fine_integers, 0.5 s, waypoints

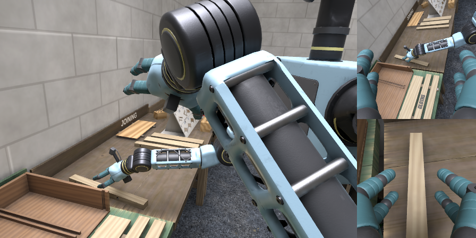R 637 -313 852, 73 -37 -57, -45 -89 0, 56, tips 19 -36 131, 19 36 131, -19 36 131, -19 -36 131. L 392 104 1291, 16 -90 -40, -95 -2 -32, 112, tips 19 66 131, 19 -66 131, -19 -66 131, -19 66 131. Base. Camera 390 516 1376, -4 -95 -31, -100 3 4
63713,-31282,85202,25367,-6049,13201,5557,1858,-3599,13136,1857,3578,13135,-1857,3581,13135,-1857,-3577,13136,39225,10381,129108,14356,-17312,12817,11170,1858,6612,13103,1857,-6616,13100,-1857,-6616,13100,-1857,6616,13100,0,0,0

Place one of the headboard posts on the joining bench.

63600,-31217,81456,25459,-6033,13197,5583,1858,-3616,13137,1857,3608,13137,-1857,3608,13137,-1857,-3606,13138,39195,10375,129114,14350,-17324,12822,11170,1858,6612,13103,1857,-6616,13100,-1857,-6616,13100,-1857,6616,13100,3,8,1
